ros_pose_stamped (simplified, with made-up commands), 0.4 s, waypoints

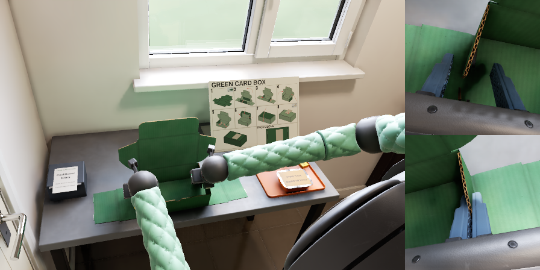R 758 -57 41, 57 -17 -81, -28 -96 0, 2. L 808 166 32, 58 -16 -80, -28 -96 0, 50. Base. Camera 60 447 926, 64 -45 -62, -51 -85 9
right_pose: {position: {x: 0.7576, y: -0.0569, z: 0.0411}, orientation: {x: 0.941, y: -0.136, z: 0.307, w: 0.044}}
right_gripper: {position: 0.0025}
left_pose: {position: {x: 0.8080, y: 0.1662, z: 0.0319}, orientation: {x: 0.938, y: -0.134, z: 0.316, w: 0.043}}
left_gripper: {position: 0.0502}
base: {forward: 0.0000, left: 0.0000, turn_left: 0.000}

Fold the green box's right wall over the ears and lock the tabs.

right_pose: {position: {x: 0.7574, y: -0.0575, z: 0.0384}, orientation: {x: 0.942, y: -0.135, z: 0.303, w: 0.042}}
right_gripper: {position: 0.0042}
left_pose: {position: {x: 0.8110, y: 0.1650, z: 0.0288}, orientation: {x: 0.935, y: -0.133, z: 0.326, w: 0.045}}
left_gripper: {position: 0.0102}
